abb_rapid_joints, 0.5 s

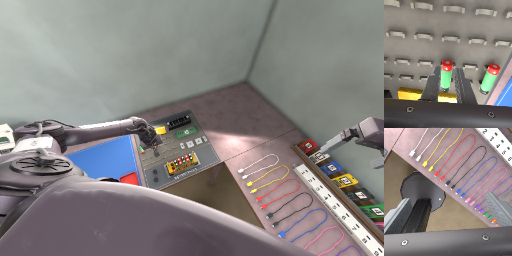R joints -19 129 25 116 -73 33 137, 418 -324 1256, 0 0 -100, 0 -100 0, 110. L joints 31 61 -68 88 -46 -36 -36, 423 382 849, 18 18 -97, -70 72 0, 21. Torso joints 908. Base. Head 20 54. Camera 123 25 1609, 54 20 -81, 34 -94 0
T_ROB_R: MoveAbsJ [-18.9,129.4,25.2,116.2,-72.6,33.1,136.8], vmax, fine, tool0;
T_ROB_R: g_MoveTo 110.0;
T_ROB_L: MoveAbsJ [31.2,61.2,-68.2,88.4,-46.2,-36.0,-36.2], vmax, fine, tool0;
T_ROB_L: g_MoveTo 20.8;
Set_torso [907.8];
Set_base [0.0,0.0,0.0];
Set_head [20.1,54.4];

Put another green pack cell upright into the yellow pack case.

T_ROB_R: MoveAbsJ [-18.9,129.4,25.2,116.3,-72.6,33.1,136.8], vmax, fine, tool0;
T_ROB_L: MoveAbsJ [30.4,58.4,-69.4,84.2,-42.6,-35.5,-38.8], vmax, fine, tool0;
T_ROB_L: g_MoveTo 27.8;
Set_base [0.1,-0.1,0.0];
